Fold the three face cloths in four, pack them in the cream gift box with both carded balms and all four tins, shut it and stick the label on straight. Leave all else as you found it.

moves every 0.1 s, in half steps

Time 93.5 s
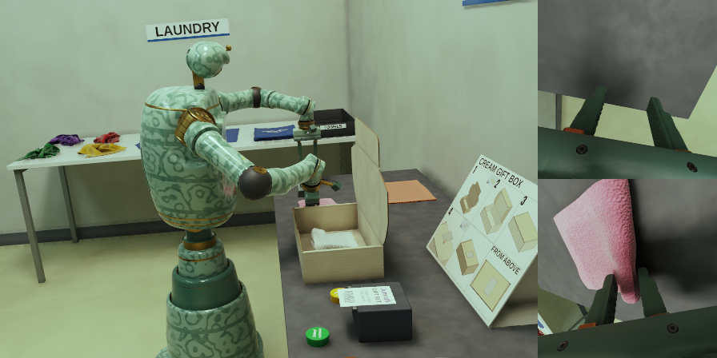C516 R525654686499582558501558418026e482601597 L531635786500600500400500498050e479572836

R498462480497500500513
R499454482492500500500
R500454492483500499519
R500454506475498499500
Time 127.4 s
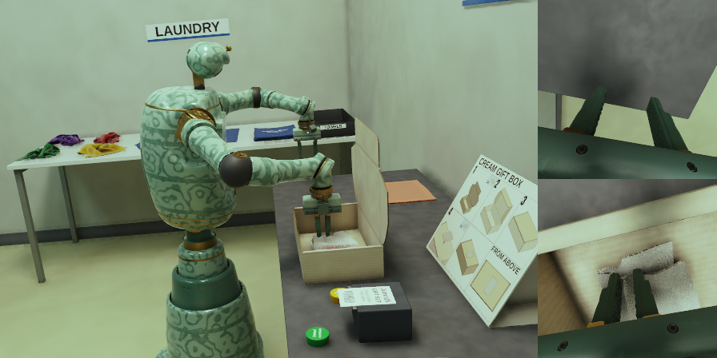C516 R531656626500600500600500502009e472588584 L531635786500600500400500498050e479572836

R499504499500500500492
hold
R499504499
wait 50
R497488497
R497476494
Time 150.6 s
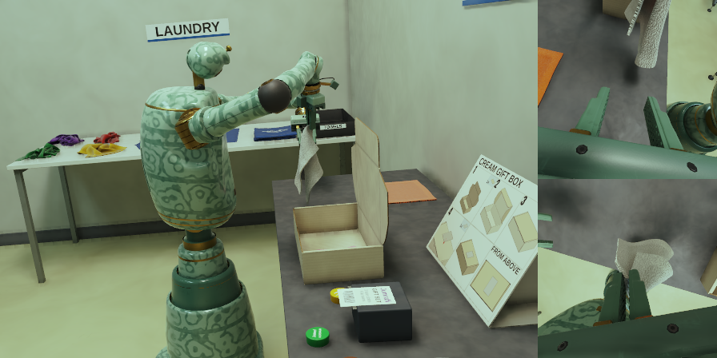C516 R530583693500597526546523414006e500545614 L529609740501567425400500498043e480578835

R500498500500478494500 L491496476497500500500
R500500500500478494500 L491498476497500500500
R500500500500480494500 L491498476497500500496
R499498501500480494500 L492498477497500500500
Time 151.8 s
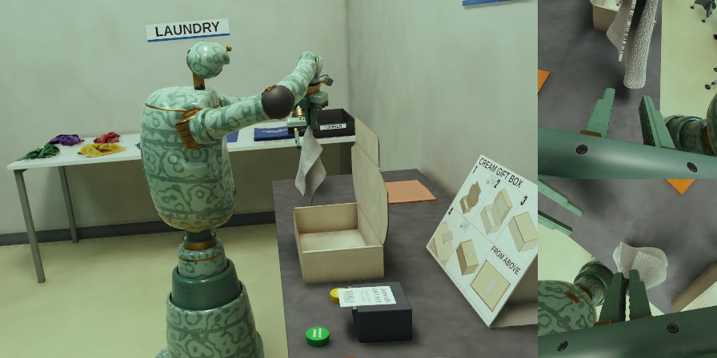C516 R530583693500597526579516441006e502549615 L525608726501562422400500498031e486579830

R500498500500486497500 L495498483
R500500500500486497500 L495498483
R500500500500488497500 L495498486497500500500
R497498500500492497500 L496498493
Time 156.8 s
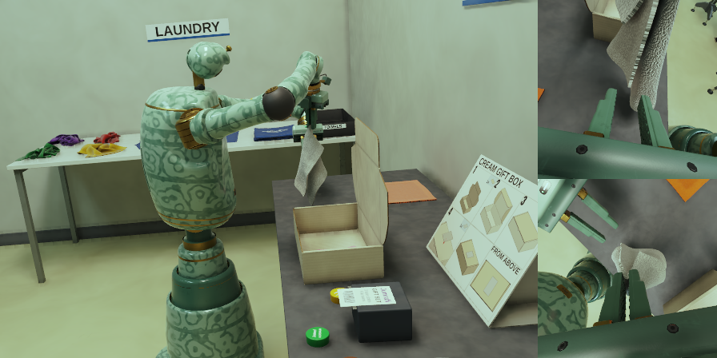C516 R530583694500597526585514449006e502550615 L529613712501562421400500499028e495582819

L500508473
L501508472500498500500
L503508470
L503508470
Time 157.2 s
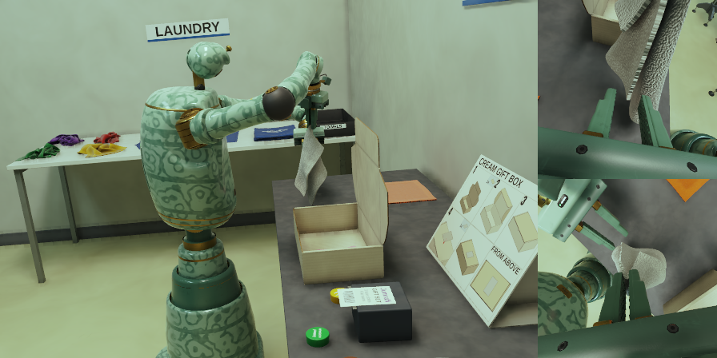C516 R530583693500597526585514449006e502550615 L530615706502562421400500498028e498583814

L501508472
L501506477
L502504482
L499502487
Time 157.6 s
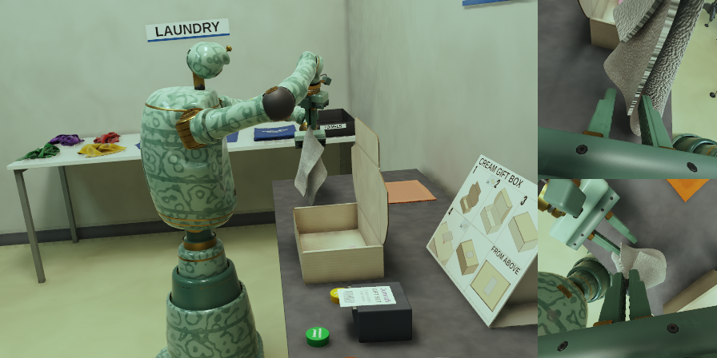C516 R530583693500597526585514449006e502550615 L531617701502562421400500498028e501584810

hold
hold
L499500501
hold
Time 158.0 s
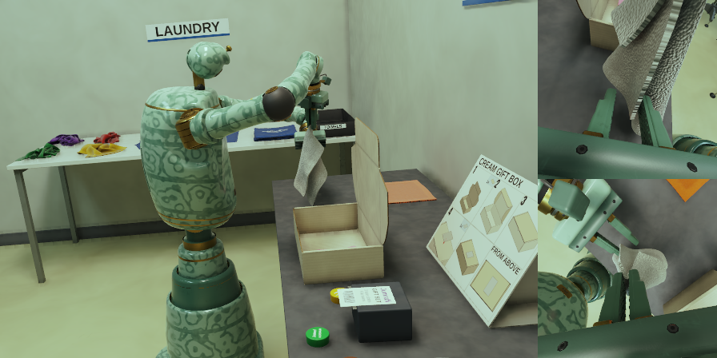C516 R530583694500597526585514449006e502550615 L530617700502562421400500498028e501584810

hold
hold
L500498500500500500490
hold
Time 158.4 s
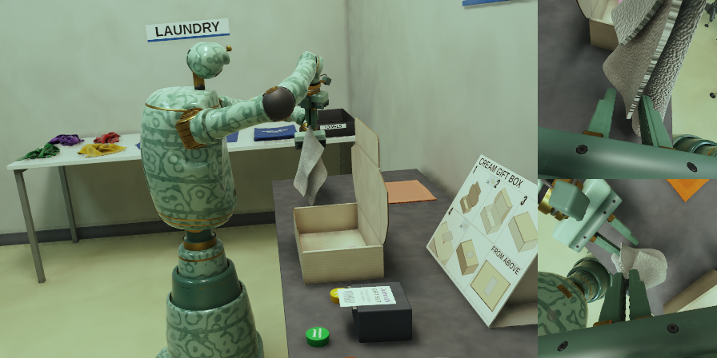C516 R530583693500597526585514449006e502550615 L531617700502562421400500498028e501584810

hold
hold
hold
hold
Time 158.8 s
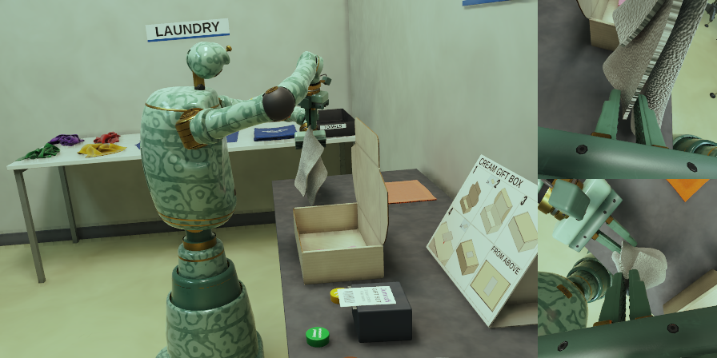C516 R530583693500597526585514449006e502550615 L531617700502562421400500498018e501584810

L499500501500500500482
hold
hold
hold
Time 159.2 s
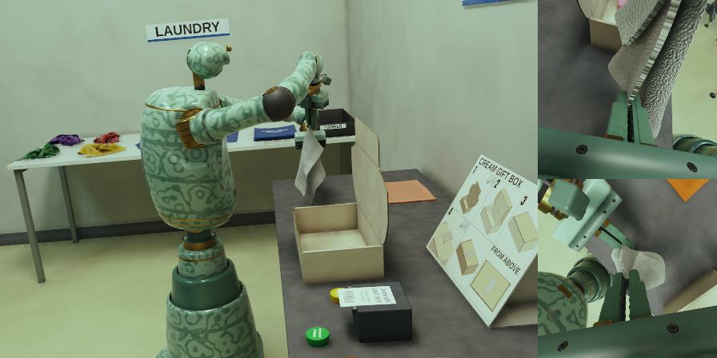C516 R530583693500597526585514449006e502550615 L531617700502562421400500498003e501584810

hold
hold
hold
hold
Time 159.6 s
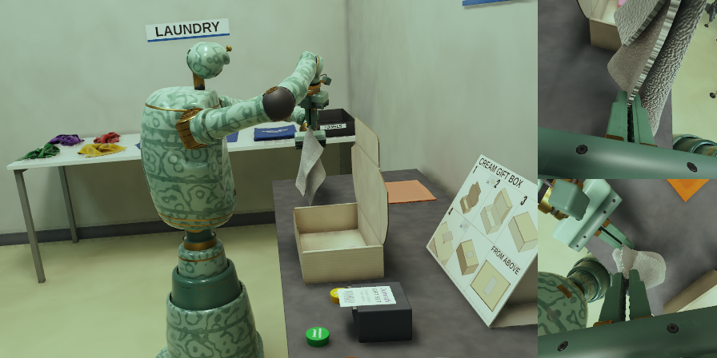C516 R530583693500597526585514449006e502550615 L531617700502562421400500498003e501584810

hold
hold
R499498499500496500500 L498492513503500500500
R499498499500492497500 L497484530508500500500
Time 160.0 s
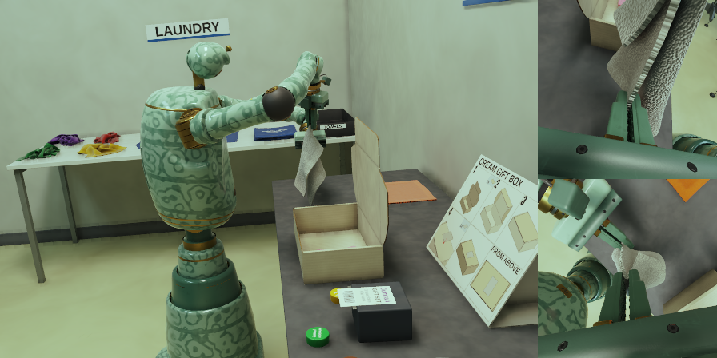C516 R530583693499597526585514450006e502550615 L531617701502562422400500498003e501584810

R499498499500488497500 L497478538511500500500
R499500499500488497500 L497478538511500500500
R500500497500486497500 L497474538511500500500
R500498497500484494500 L497472538511502500500
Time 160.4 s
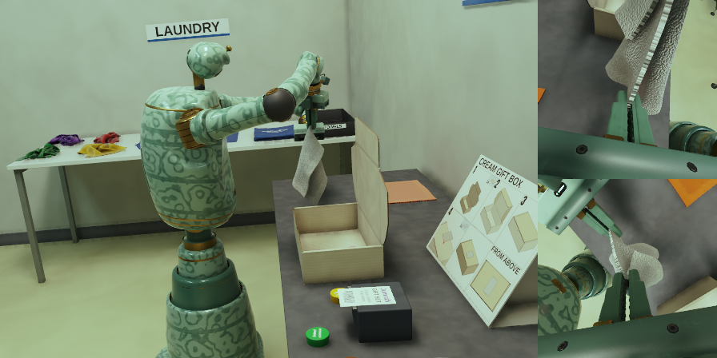C516 R530583693499597526590512458006e503551615 L530612709502568427400500497003e499577815

R499498499500484494500 L498468537513502499500
R497500497500484494500 L497464535514500501500
R497500497500482497500 L499462531517500501500
R499498496499482496500 L499462525520502501500
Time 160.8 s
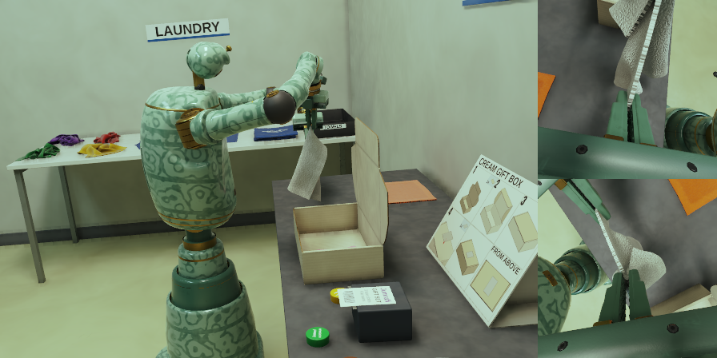C516 R530583693499597526595509469006e503553615 L530605717501575434400500498003e498569817

R500498497500480494500 L499460523523502501500
R500498497500480494500 L498458521525500501500e502432485
R499498499500480494500 L498458518525500501500
R497498497500482494500 L498458515524500500500
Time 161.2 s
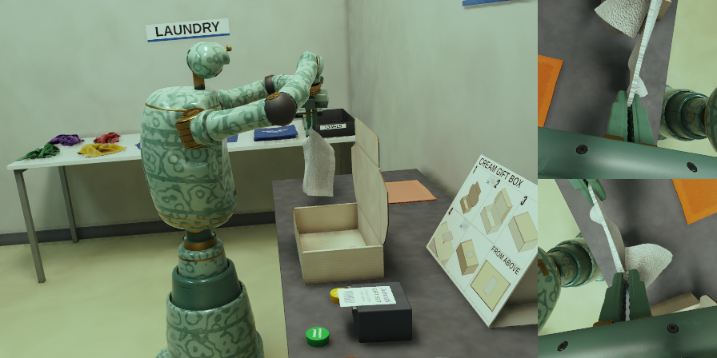C516 R530583692500596526598505483006e503554615 L530596721501585448400500498003e498557814

R499500496499484496500 L498460513521500499500
R500498497499484496500 L500462511520500501500
R499498499499486496500 L498464510520500501500
R499500499499488496500 L498466507517500501500
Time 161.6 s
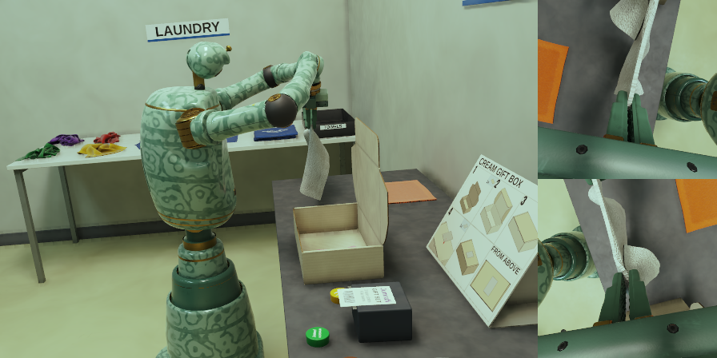C516 R530583692500596526600502495006e504555615 L530588723500592461400500498003e498547809

R500500497499492499500 L498478504511500500500
hold
R499500499
hold
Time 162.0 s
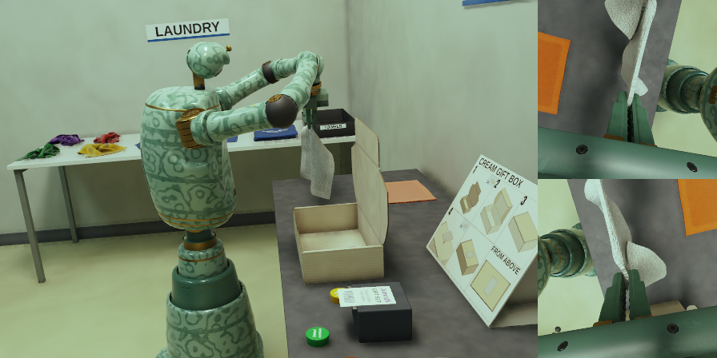C516 R530583692499596526600501499006e504556615 L530585724500594466400500498003e498543807

hold
R499498499500500500500
hold
R500500500
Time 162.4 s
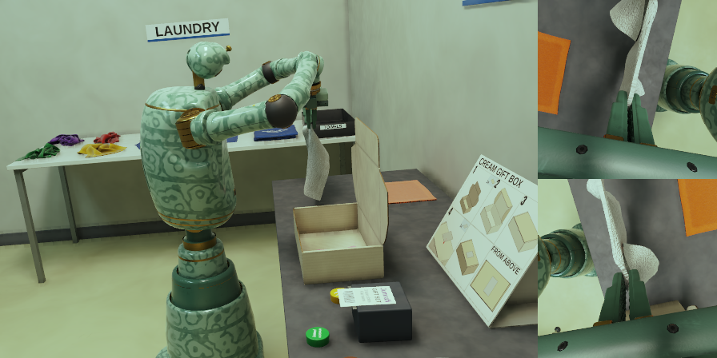C516 R530583692499596527600501499006e504556615 L530585724500594466400500498003e498543807

hold
R499500499500500500514
hold
hold
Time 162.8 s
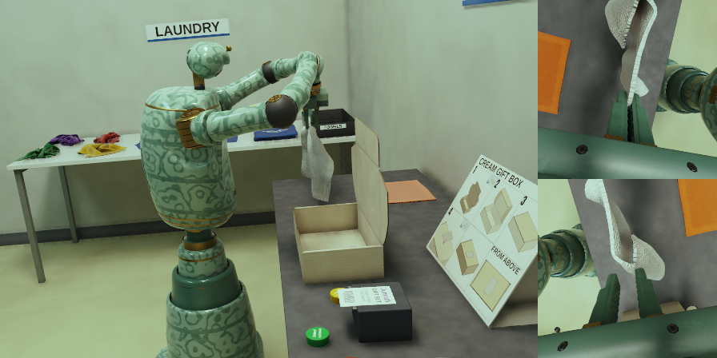C516 R530583692499596527600501499020e504556615 L530585724500594466400500498003e498543807

hold
R499500501499500501510
hold
hold
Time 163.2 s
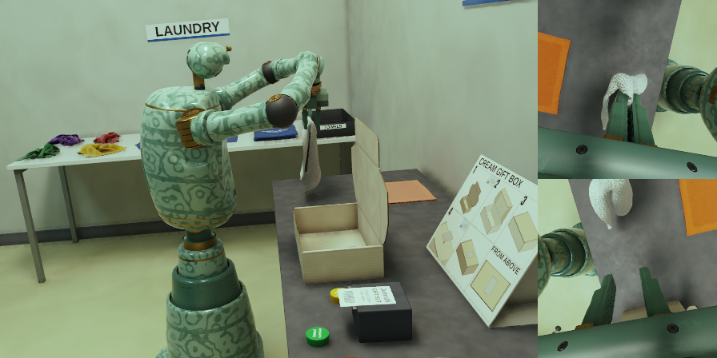C516 R530583692499596526600502499030e504556615 L530585724500594466400500498003e498543807

hold
hold
R499506482506500497500 L500492511504500499500
R500516467513500496500 L501486521510500499500
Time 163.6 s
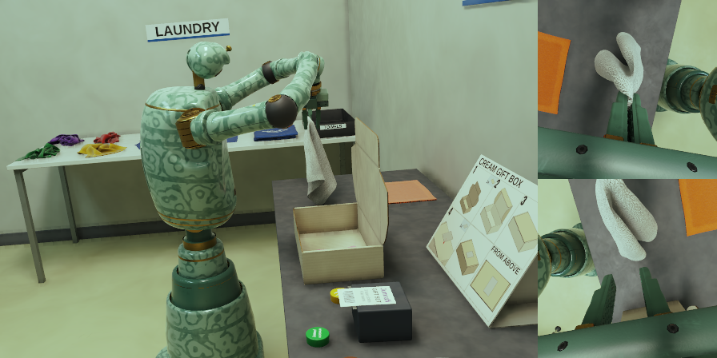C516 R530583691499596528600501499030e503557613 L530585725500594467400500498003e498543807

R499520460517498498500 L499484523516500499500
R497522467518498499500 L501486521517500501500
R499526482520498501500 L502486520514500501500
R500532494520498501500 L502488520513500499500
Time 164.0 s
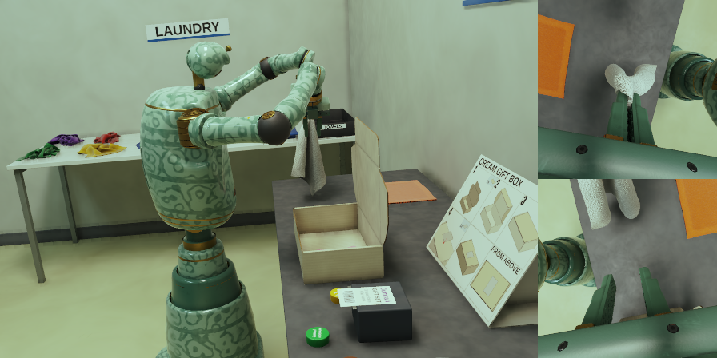C516 R530589685500591540600500500030e498566604 L530582729500597477400500498003e497538805

R499536501518498499500 L501490518510500499500
R497540503518500499500 L499490514508500500500
R497546506520500501500 L499490514507500499500
R497550508520500501503 L501492513507500499500
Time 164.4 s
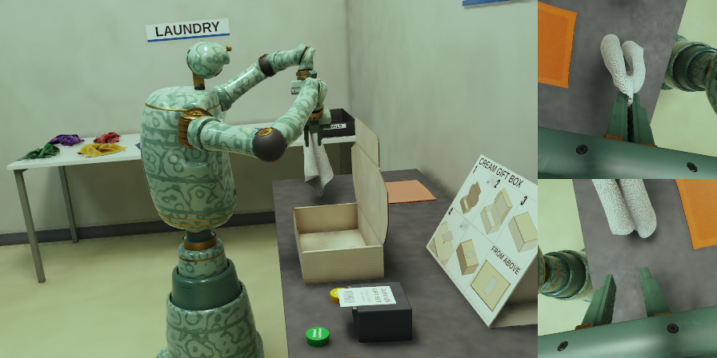C516 R530597685500585553600500501030e494577599 L531580733501599483400501498003e496535805

R498550510520500501500 L500494511507500502500
R497552511520500501500 L501492510507500502500
R497552511517500501500 L501492507506500500500
R498552513517500501500 L500494508506500500500
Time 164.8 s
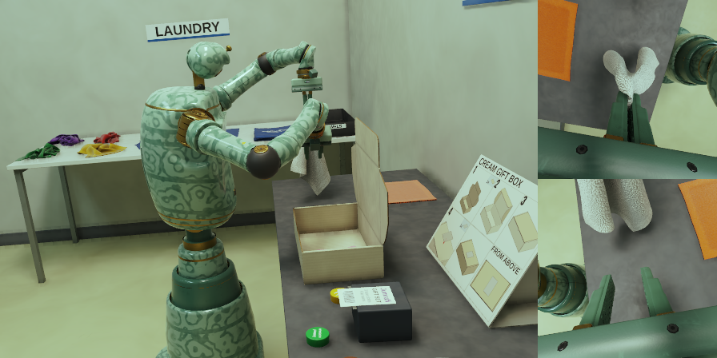C516 R530608687499577564600500501033e489588596 L531579735500599488400500498003e495534803

R498550515516500499500 L498496507506500500500
R498548515514500501500 L500498506504500499500
R498544515514500501500 L500498503504500499500
R498542515511500500500 L500498503504500499500
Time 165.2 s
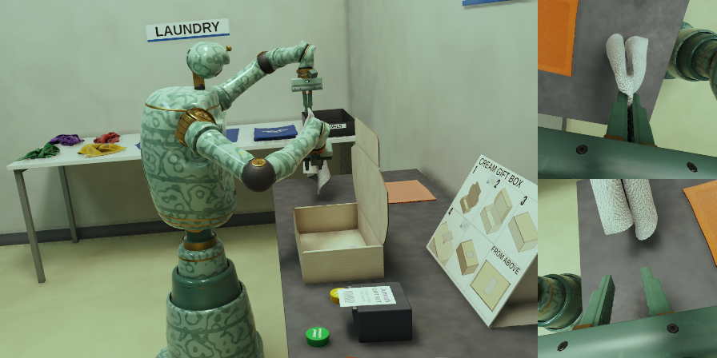C516 R530619690499569572600500501033e485597596 L531578736500600491400500498003e495533803

R498526510507502499500 L500498500503500500500
hold
hold
hold
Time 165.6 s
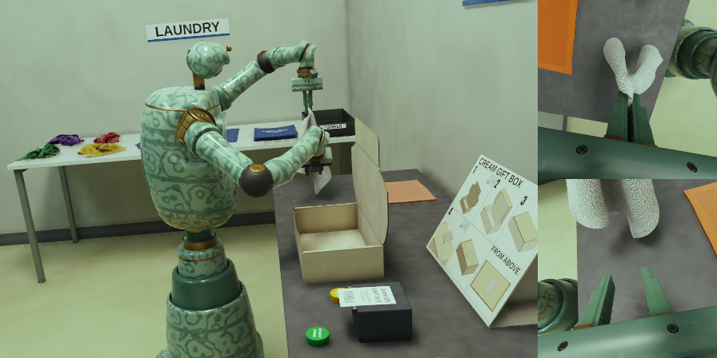C516 R530622692500567574600500500033e483599596 L531578736500600493400500498003e495532802

hold
hold
hold
hold
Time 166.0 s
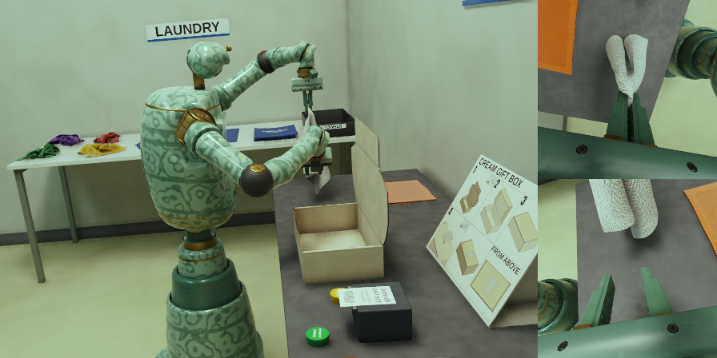C516 R530622692500567574600500500033e484599596 L531578736500600493400500498003e495532802

hold
hold
hold
hold
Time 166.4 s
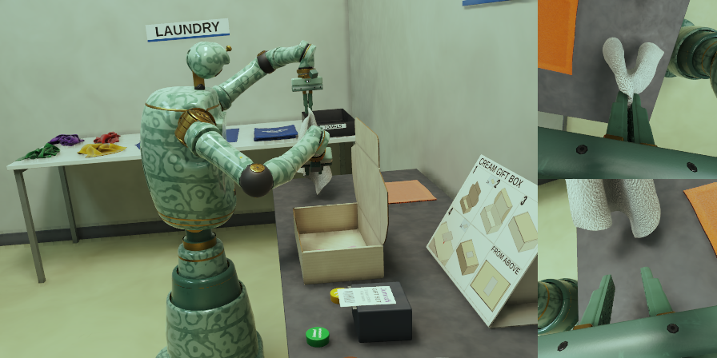C516 R530622692500567574600500500033e484599596 L531578736500600493400500498003e495532802

hold
hold
hold
hold
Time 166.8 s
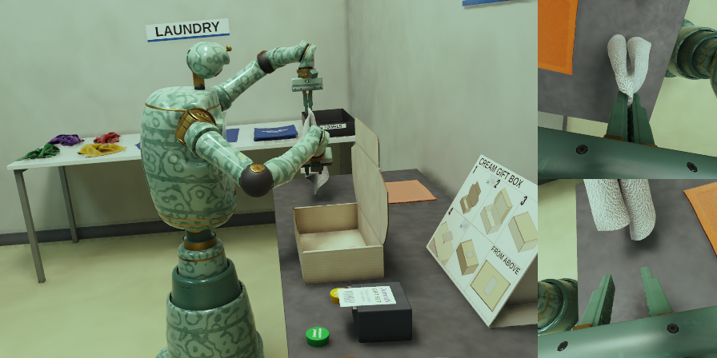C516 R530622692500567574600500500033e484599596 L531578736500600493400500498003e495532802

hold
hold
hold
hold
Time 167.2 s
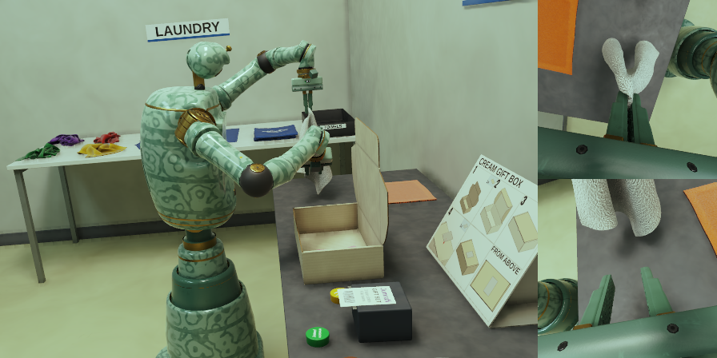C516 R530622692500567574600500500033e484599596 L531578736500600493400500498003e495532802

hold
hold
hold
hold
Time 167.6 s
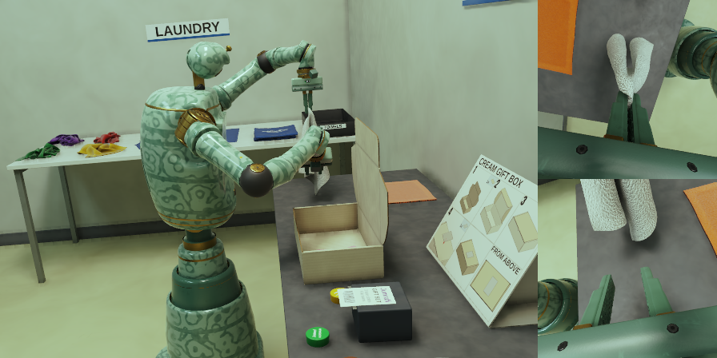C516 R530622692500567574600500500033e484599596 L531578736500600493400500498003e495532802

hold
hold
hold
hold
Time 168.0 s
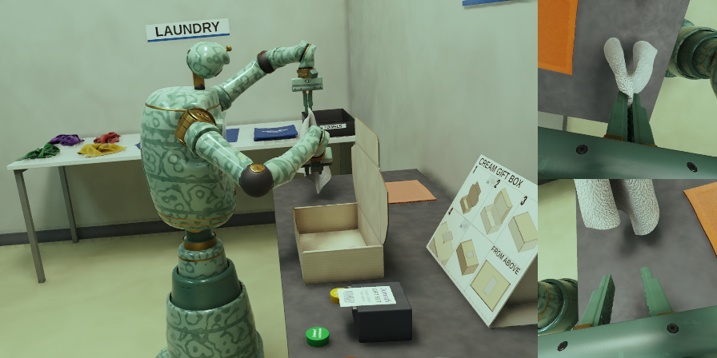C516 R530622692500567574600500500033e484599596 L531578736500600493400500498003e495532802

hold
hold
hold
hold
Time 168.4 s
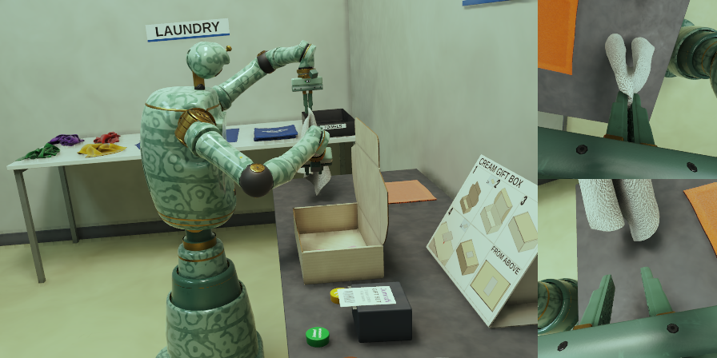C516 R530622692500567574600500500033e484599596 L531578736500600493400500498003e495532802

hold
hold
hold
hold
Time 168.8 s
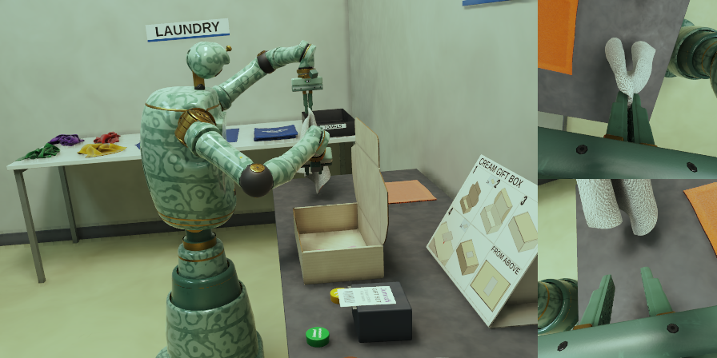C516 R530622692500567574600500500033e484599596 L531578736500600493400500498003e495532802

hold
hold
hold
hold
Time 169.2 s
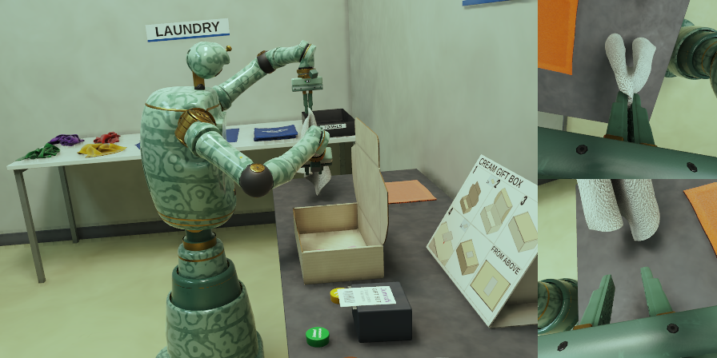C516 R530622692500567574600500500033e484599596 L531578736500600493400500498003e495532802

hold
hold
hold
hold
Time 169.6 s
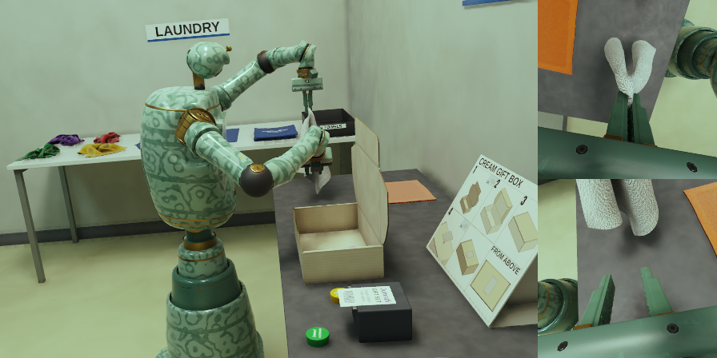C516 R530622692500567574600500500033e484599596 L531578736500600493400500498003e495532802

hold
hold
hold
hold
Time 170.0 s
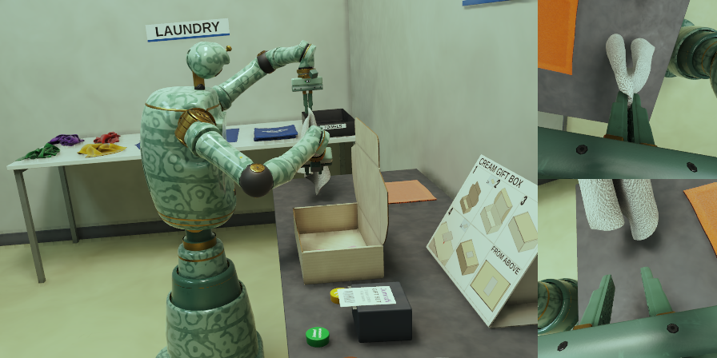C516 R530622692500567574600500500033e484599596 L531578736500600493400500498003e495532802

hold
hold
hold
hold
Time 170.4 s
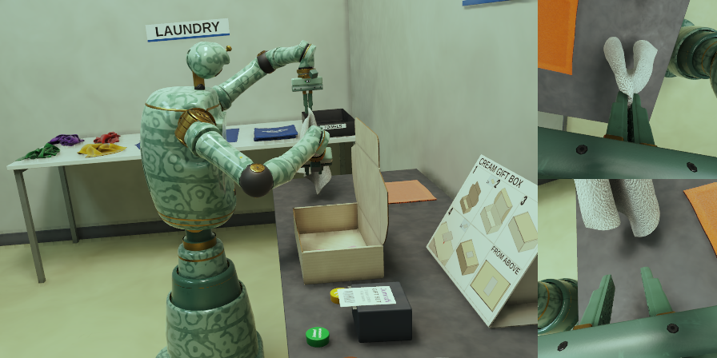C516 R530622692500567574600500500033e484599596 L531578736500600493400500498003e495532802

L497500500500494500500
R501500501 L497498500500488500500
L499498501500486500500
R501498501500498500500 L499498501501486501500
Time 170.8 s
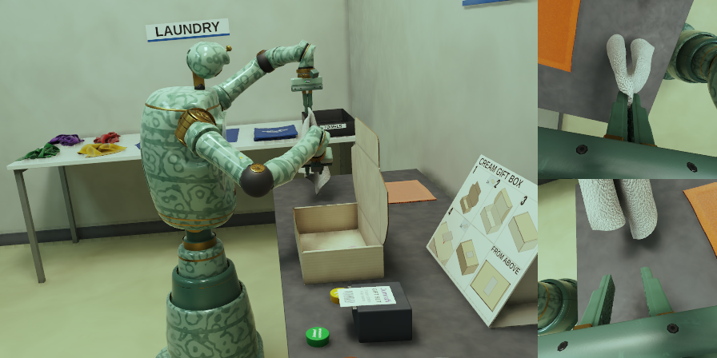C516 R530622692500567574600500500033e484599597 L531578736501600493400500492003e494531802

R501498501 L499500501500486503500
R501500501 L497498500499486501500
R501500501 L497498500500486500500
R501498504 L497498500500486500500
